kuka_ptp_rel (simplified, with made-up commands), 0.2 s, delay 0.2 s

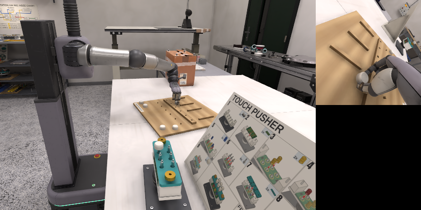R joints 88 12 69 55 -105 -97 135, 589 -122 771, 0 1 -100, 0 -100 -1, 12, tips 13 22 104, 13 56 106, 6 37 55, -8 34 49. Torso joints 683. Base. Camera 261 -1177 1220, 18 90 -39, 98 -19 2

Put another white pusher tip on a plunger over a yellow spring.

PTP_REL {A1 3.58, A2 7.62, A3 -1.29, A4 8.40, A5 -0.69, A6 0.91, A7 -2.04}
GRIP(0.0)
SET_middle({middle_x 0.0, middle_y 0.5, middle_z -1.0})
